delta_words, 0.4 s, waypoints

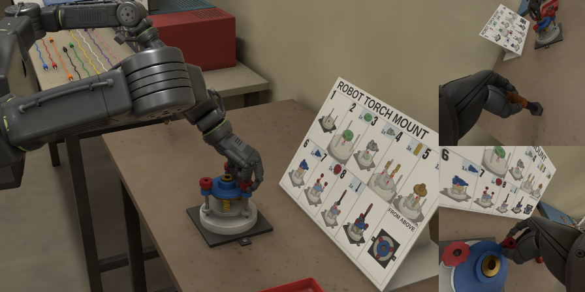R 41 598 985, 0 100 0, 93 0 -36, 17, tips 13 26 104, 20 59 106, -1 52 104, -9 36 47, -18 35 43. L -160 525 1406, 0 100 0, -90 0 43, 15, tips 14 -24 105, 19 -52 106, 4 -50 105, -10 -45 102, -23 -46 92. Base. Camera 715, -1 46 89, 100 2 0

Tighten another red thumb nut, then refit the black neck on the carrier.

R left 1 up 1 away 1 cw 1 close 14t505521491i498481494m505489495r500499501l500500500 L up 1 close 15t502486496i498513496m500501500r500500500l500500500 B500500500
